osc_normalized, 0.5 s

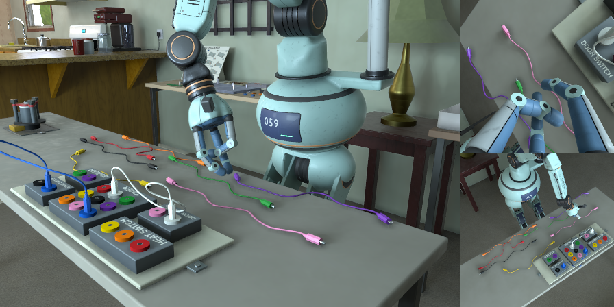R 431 168 809, 1 47 -88, 36 -82 -44, 23, tips 0 28 102, 13 8 147, -13 7 147. Base. Camera 977 730 1068, -67 -68 -28, -71 70 -1

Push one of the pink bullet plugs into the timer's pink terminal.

[-0.077, 0.583, -0.168, 0.387, 0.250, -0.314, 0.67, 0.000, 0.000, 0.000, 0.000, 0.000, 0.000, 0.000, 0.000, 0.000, 0.000, 0.000, 0.000]
